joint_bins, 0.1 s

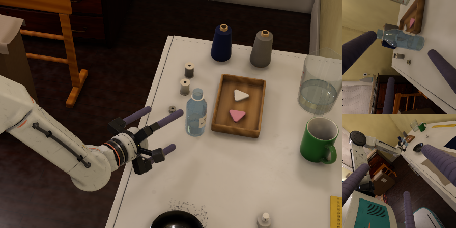R joints 130 84 81 138 142 39 -52, 407 -78 371, 23 96 -19, 97 -20 13, 116. L joints 144 29 -30 110 4 64 -89, 569 749 98, 52 83 -21, 33 -42 -84, 114. Torso joints 649. Camera 736 -52 1068, -13 65 -75, 98 20 1

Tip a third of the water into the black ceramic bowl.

128 128 128 128 128 128 128 255 130 126 127 132 128 130 128 251 128
